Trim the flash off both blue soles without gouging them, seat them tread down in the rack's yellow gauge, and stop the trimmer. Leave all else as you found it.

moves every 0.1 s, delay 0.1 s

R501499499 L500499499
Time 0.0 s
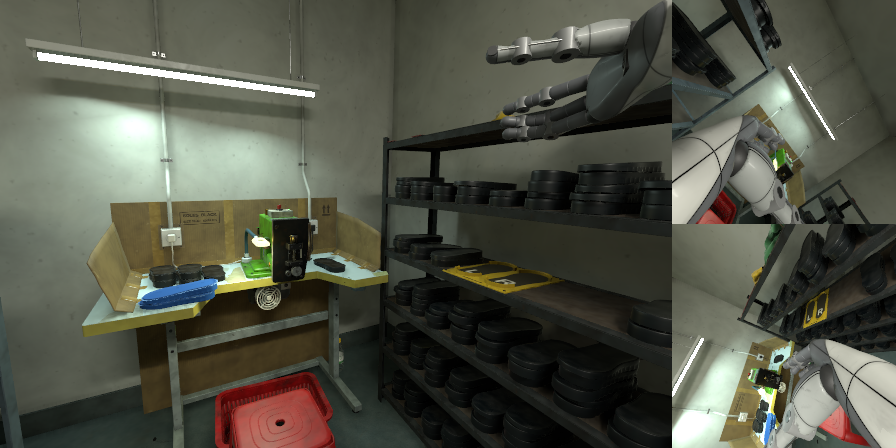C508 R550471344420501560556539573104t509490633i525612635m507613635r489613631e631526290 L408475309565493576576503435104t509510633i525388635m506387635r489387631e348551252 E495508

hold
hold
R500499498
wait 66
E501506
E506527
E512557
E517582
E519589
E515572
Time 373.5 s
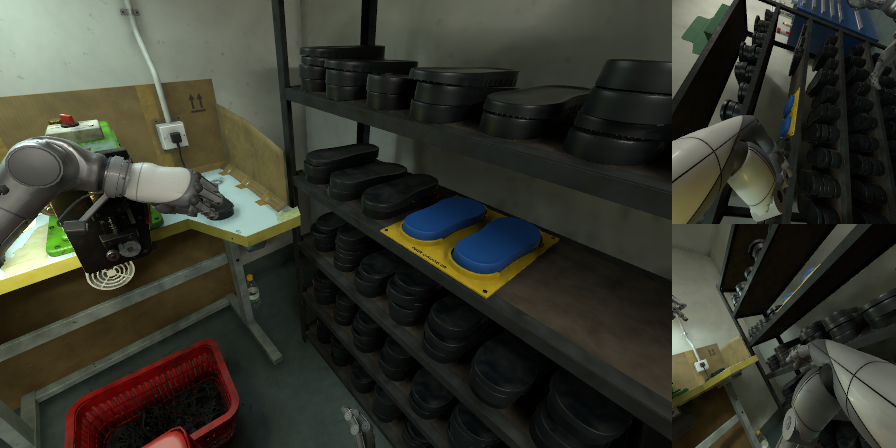C532 R494663313432521570560461570104t507478627i525623629m506624629r488624625e583648210 L438572378530576558405528513000t523452587i519448635m507453580r489456572e367584288 E500532

L460460528487475487500
L459461527487474488500
L458463525488473489500
L458465524489472490500
L457467523490472491500
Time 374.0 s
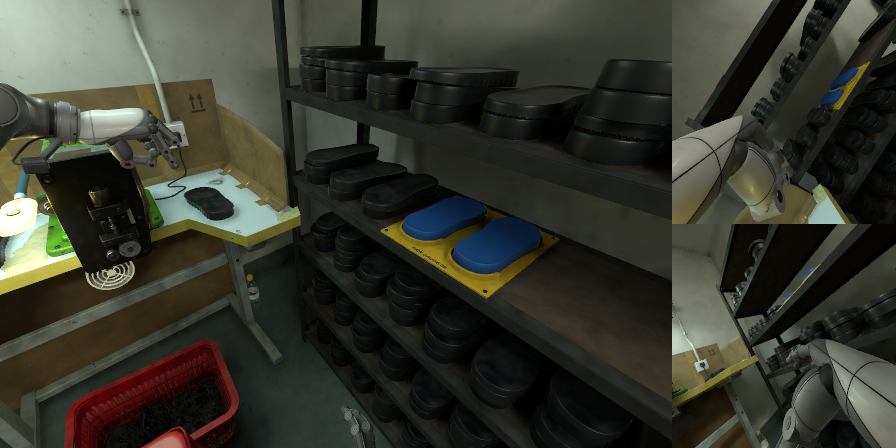C532 R494663313432521570560461570104t507478627i525623629m506624629r488624625e583648210 L416552393525583550420547464000t523452587i519448635m507453580r489456572e365571291 E500532

L456468521490471492500
L455471520491470493500
L454474519493470494500
L453477518495470495500
L453480517497469496500
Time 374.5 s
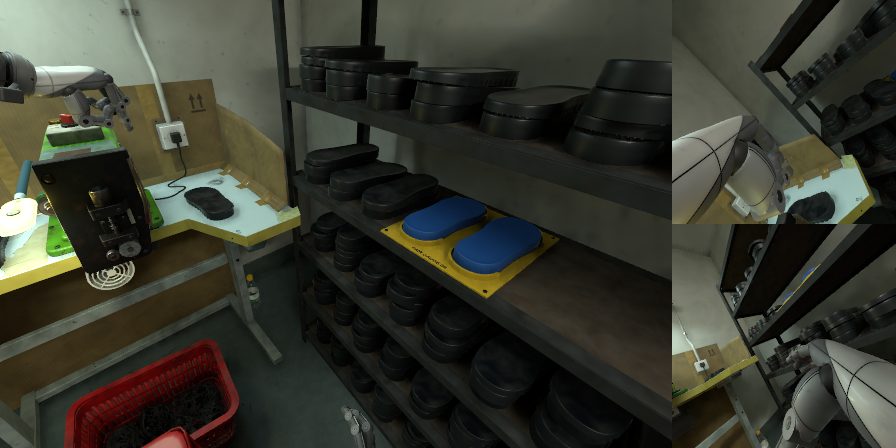C532 R494663313432521570560461570104t507478627i525623629m506624629r488624625e583648210 L392538404515588545457546423000t523452587i519448635m507453580r489456572e365557294 E500532

L453483517499468497500
L453487518501468497500
L454492519504468497500
L454496520507469497500
L455500522509470497500
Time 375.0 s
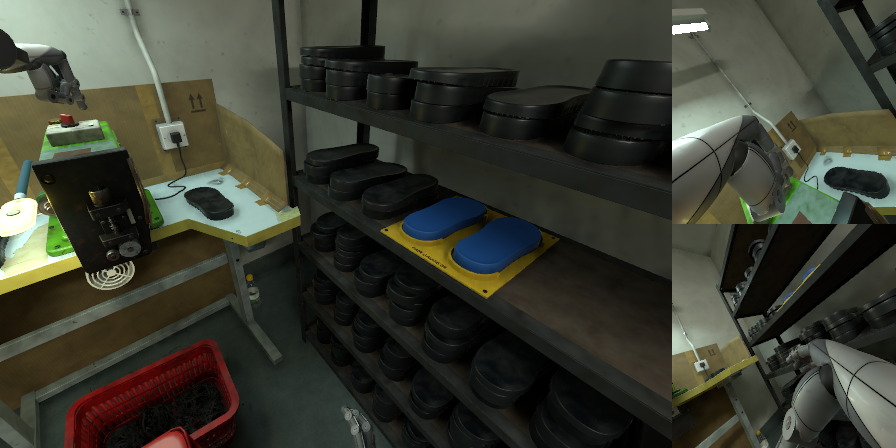C532 R494663313432521570560461570104t507478627i525623629m506624629r488624625e583648210 L366530413498589546508546412000t523452587i519448635m507453580r489456572e369551298 E500532

L456503524512471497500
L460506525513473496500
L466507524514477496500
L475506520513482498500
L484505515510488499500
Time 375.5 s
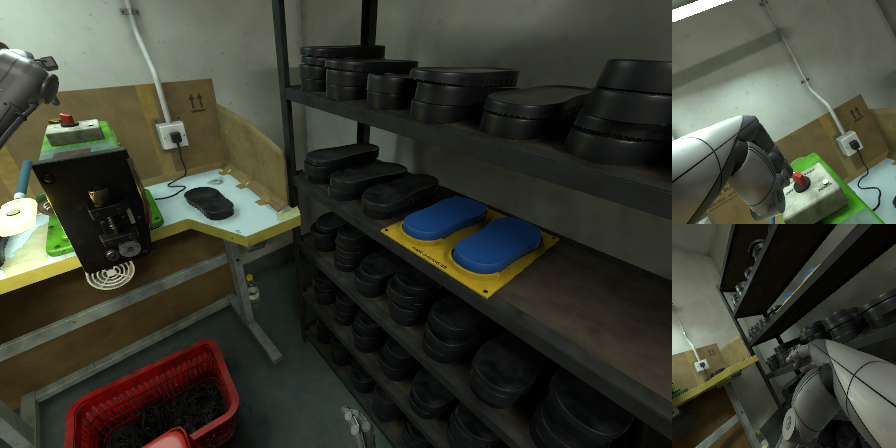C532 R494663313432521570560461570104t507478627i525623629m506624629r488624625e584648210 L343532426482580557550558436000t523452587i519448635m507453580r489456572e377554307 E500532

L492503508506493500500
L498500503
hold
hold
hold
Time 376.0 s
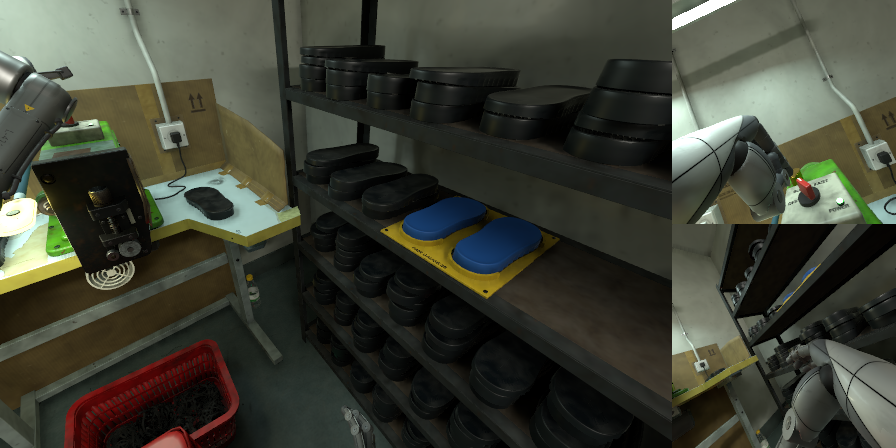C532 R494662313432521570560461570104t507478627i525623629m506624629r488624625e584648210 L338534431476575562558562448000t523452587i519448635m507453580r489456572e382555311 E500532

hold
hold
hold
hold
hold
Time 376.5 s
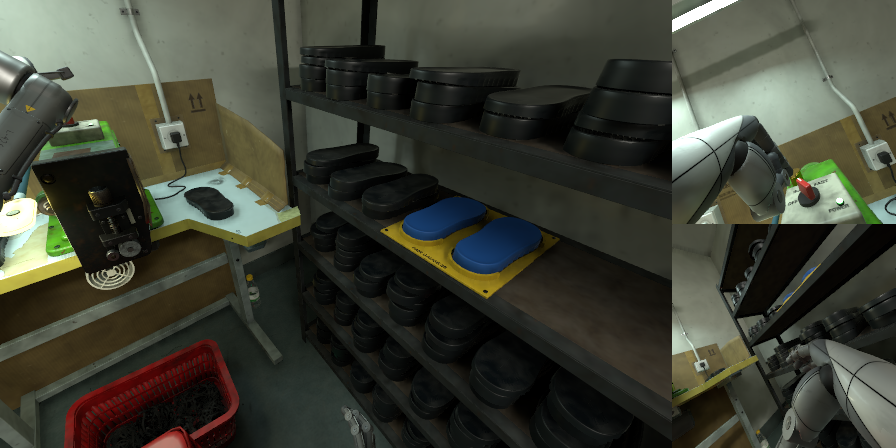C532 R494663313432521570560461570104t507478627i525623629m506624629r488624625e584648210 L338534431475575562558563448000t523452587i519448635m507453580r489456572e382556311 E500532

hold
hold
hold
hold
hold
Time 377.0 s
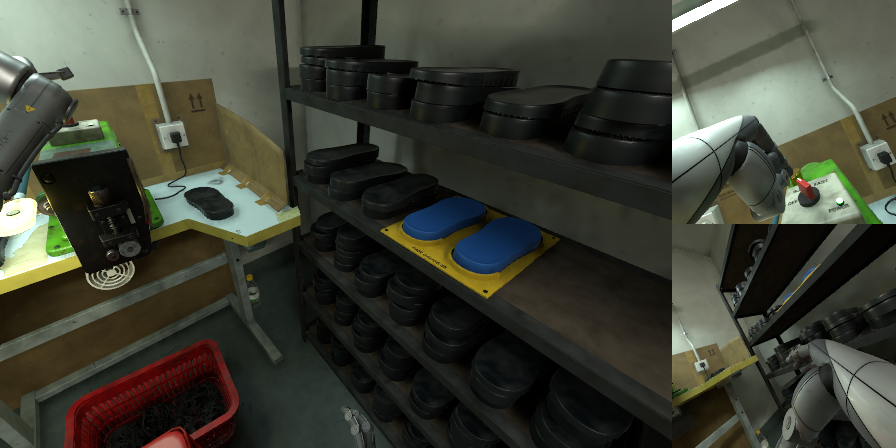C532 R494662313432521570560461570104t507478627i525623629m506624629r488624625e584648210 L338534431475575562558563448000t523452587i519448635m507453580r489456572e382556311 E500532

hold
hold
hold
L501500498
L501502498
